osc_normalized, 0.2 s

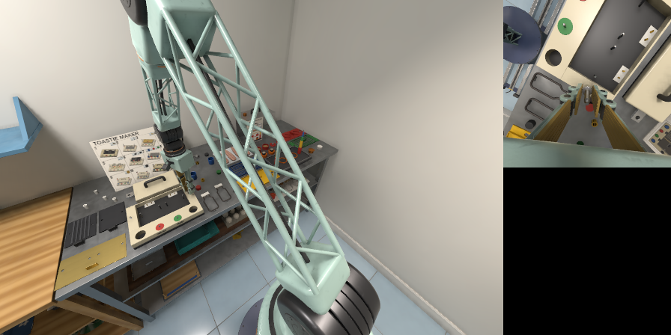R 745 83 79, 0 0 -100, 92 40 0, 25. Base. Camera 49 161 743, 63 -44 -64, -57 -82 0

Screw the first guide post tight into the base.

[0.002, 0.004, 0.000, -0.001, 0.000, -0.484, 0.78, 0.000, 0.000, 0.000]
